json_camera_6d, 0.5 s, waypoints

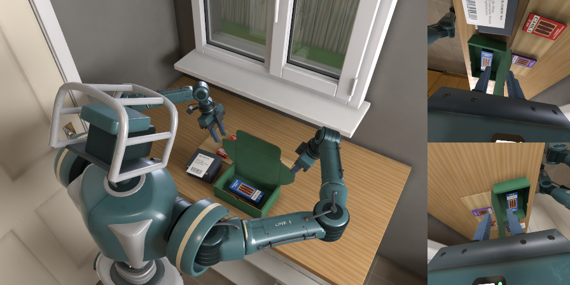R 298 87 1272, -27 48 83, -58 61 -54, 34. L 25 -26 1418, 35 78 52, 57 -61 54, 34. Base. Camera 2021, -5 -69 -72
{"right": {"position": [0.298, 0.087, 1.272], "rotation": [0.771, 0.626, -0.118, -0.580, 0.612, -0.538], "gripper": 0.034}, "left": {"position": [0.025, -0.026, 1.418], "rotation": [-0.741, -0.108, 0.662, 0.574, -0.613, 0.543], "gripper": 0.034}, "base": [0.000, 0.000, 0.000]}

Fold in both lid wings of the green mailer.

{"right": {"position": [0.291, 0.073, 1.294], "rotation": [0.775, 0.622, -0.113, -0.574, 0.618, -0.537], "gripper": 0.034}, "left": {"position": [0.041, -0.044, 1.430], "rotation": [-0.741, -0.110, 0.663, 0.575, -0.614, 0.541], "gripper": 0.034}, "base": [0.000, 0.000, 0.000]}
